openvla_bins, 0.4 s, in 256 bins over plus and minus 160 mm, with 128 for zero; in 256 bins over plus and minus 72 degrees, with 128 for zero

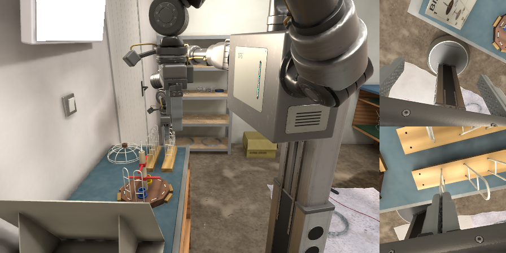R -111 52 1204, 1 94 34, 4 -34 94, 3. L -37 -23 549, 1 94 34, -19 -33 92, 110. Base. Camera 1451, -1 -94 -34

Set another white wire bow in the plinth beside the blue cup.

126 105 110 128 125 127 0 128 128 128 128 128 128 255 128 128 128
